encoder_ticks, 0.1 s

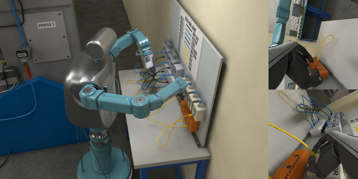R joints 102 21 -93 71 119 -56 -71, 578 -12 206, 35 10 -93, -28 96 -1, 2, tips 18 34 106, 20 58 107, 6 45 63. L joints 99 64 -72 137 90 -59 -23, 402 144 266, 50 0 -87, -1 100 0, 12, tips 18 -28 107, 18 -66 107, 7 -44 74. Torso joints 319. Base. Camera 456 -1292 1245, -11 79 -61, 99 12 -2
3214,2288,995,2860,3400,1410,1245,2,18,34,106,20,58,107,6,45,63,3177,2778,1226,3602,3073,1378,1789,12,18,-28,107,18,-66,107,7,-44,74,319,0,0,2048

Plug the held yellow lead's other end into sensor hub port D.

3210,2279,999,2841,3402,1405,1236,1,18,41,103,20,50,103,6,45,63,3176,2778,1226,3600,3074,1379,1787,12,18,-27,107,18,-66,107,7,-44,75,319,0,0,2048
